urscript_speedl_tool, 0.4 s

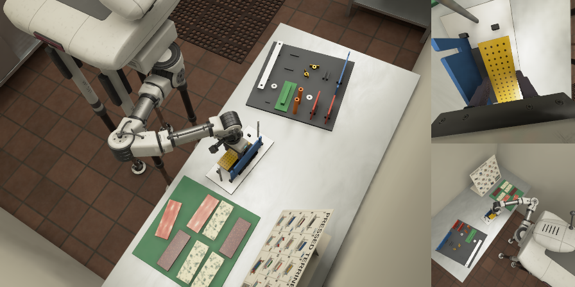R -55 1364 638, 0 100 -1, -78 1 63, 52. Base. Camera 1416, -8 89 44, 100 9 0

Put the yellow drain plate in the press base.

speedl(in_tool([-0.015, -0.005, 0.032, -0.01, -0.02, 0.00]), a=5)
rq_move(99)
set_base([0.000, 0.000, 0.000])
